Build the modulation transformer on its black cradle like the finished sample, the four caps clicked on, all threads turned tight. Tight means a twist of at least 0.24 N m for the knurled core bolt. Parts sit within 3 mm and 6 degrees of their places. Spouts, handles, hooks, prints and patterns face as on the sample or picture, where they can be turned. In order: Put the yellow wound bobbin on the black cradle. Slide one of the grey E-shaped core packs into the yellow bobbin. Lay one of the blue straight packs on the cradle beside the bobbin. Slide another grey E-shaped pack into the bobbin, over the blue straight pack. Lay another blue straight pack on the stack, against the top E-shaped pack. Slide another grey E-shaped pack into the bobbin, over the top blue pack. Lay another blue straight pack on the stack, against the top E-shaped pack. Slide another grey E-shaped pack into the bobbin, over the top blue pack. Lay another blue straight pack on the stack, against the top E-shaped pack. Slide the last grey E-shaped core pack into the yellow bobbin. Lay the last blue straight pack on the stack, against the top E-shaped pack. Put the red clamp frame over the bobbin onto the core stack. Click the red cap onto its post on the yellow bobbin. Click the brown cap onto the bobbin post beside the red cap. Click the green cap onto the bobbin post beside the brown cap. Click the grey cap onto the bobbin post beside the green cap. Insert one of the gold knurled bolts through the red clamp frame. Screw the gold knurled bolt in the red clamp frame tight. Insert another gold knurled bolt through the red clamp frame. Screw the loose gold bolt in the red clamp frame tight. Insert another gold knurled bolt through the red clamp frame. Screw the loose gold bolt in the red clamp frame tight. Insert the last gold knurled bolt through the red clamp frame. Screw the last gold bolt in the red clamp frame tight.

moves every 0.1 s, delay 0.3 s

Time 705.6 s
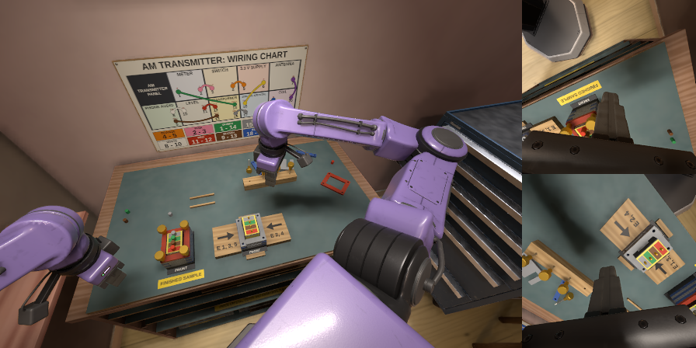C548 R507619348500600500462500407000e589575333 L418629286500600500408500538000e382563211 E457548

R487521554500514500500e477475514
R485530560500517500512
R484534562501519500500
R484535563501520500506
R484536563501520501500
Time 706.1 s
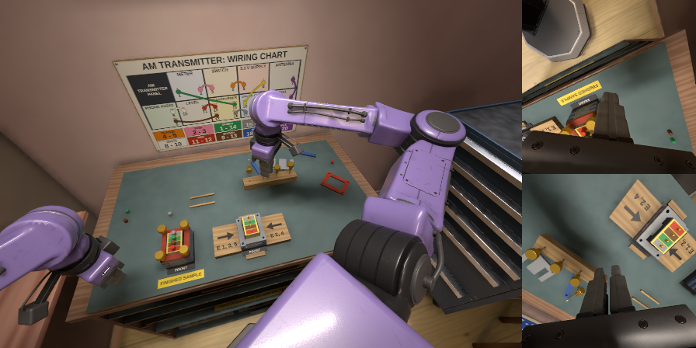C548 R504620359500600500455500411010e584567336 L418629286500600500408500538000e382563211 E457548

R484536563501520501505
R484536563501519501500
R484536563502519500508
R484536563502519500500e441516517
R484537562502519500500e439526514
